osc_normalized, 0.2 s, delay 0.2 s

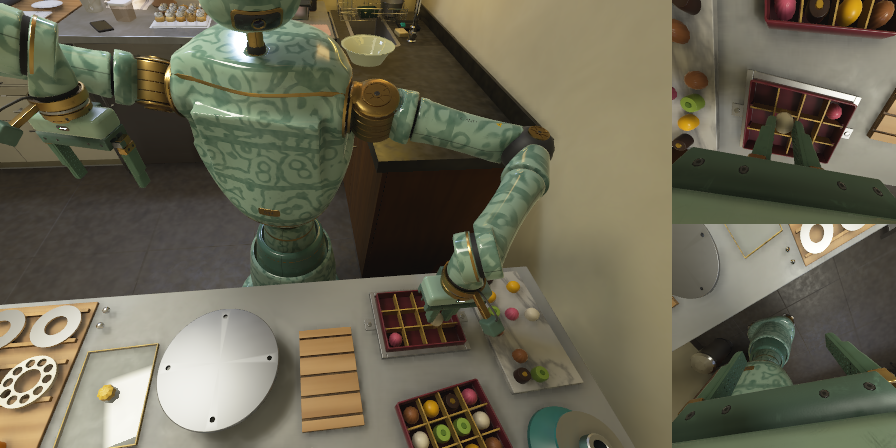R 343 -200 284, 0 1 -100, 0 -100 -1, 110. L 394 430 69, 0 0 -100, 27 -96 0, 23. Base. Camera 707 243 659, -66 -7 -75, -16 99 4

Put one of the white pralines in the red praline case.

[0.000, 0.000, 0.000, 0.000, 0.000, 0.000, -1.00, 0.005, -0.169, -0.054, 0.000, 0.000, 0.000, 0.61, 0.000, 0.000, 0.000]
